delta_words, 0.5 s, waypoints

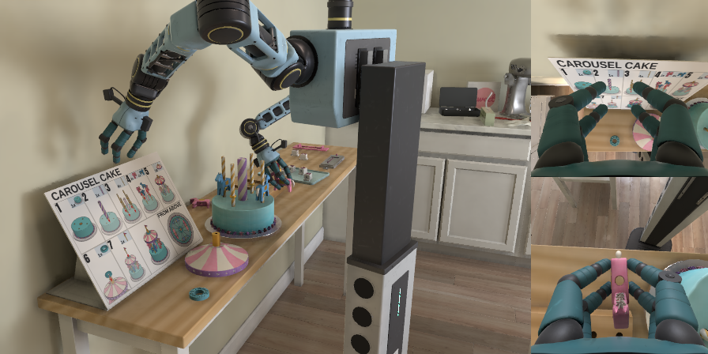R 61 521 1637, 54 82 -19, -33 0 -94, 18, tips 19 -18 131, 19 17 131, -19 16 130, -19 -14 130. L -356 289 1162, -45 87 20, 39 -1 92, 34, tips 19 25 131, 19 -25 131, -19 -25 131, -19 25 131. Base. Camera 1483, 0 29 96, 100 0 0

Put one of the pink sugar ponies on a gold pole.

R left 66 up 158 near 41 cw 3 tipright 1 close 4t500501499i500499499m500500500r500500500 L right 0i500500500m500500500r500500500 B500500500
